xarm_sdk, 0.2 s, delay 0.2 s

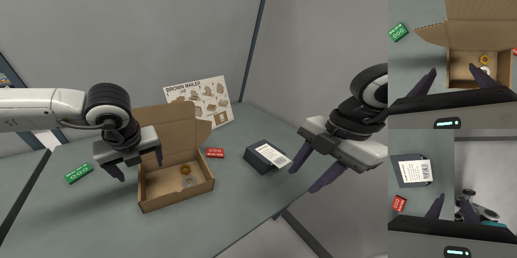R 268 -379 951, 0 0 -100, -100 0 0, 50. L 447 62 931, 27 4 -96, 20 -98 2, 105. Base. Camera 154 -25 1276, 77 -23 -59, -28 -96 0
right.set_servo_cartesian([267.8, -378.7, 950.6, 180.0, 0.1, -90.0])
right.set_gripper_position(333)
left.set_servo_cartesian([446.7, 61.9, 930.5, 179.0, -15.8, 11.5])
left.set_gripper_position(698)
base.move(0.0, 0.0, 0.0)

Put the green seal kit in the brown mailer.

right.set_servo_cartesian([268.0, -378.8, 950.9, 180.0, 0.0, -90.0])
left.set_servo_cartesian([445.0, 174.1, 928.0, 179.5, -13.9, 19.5])
base.move(0.1, 0.1, 0.0)
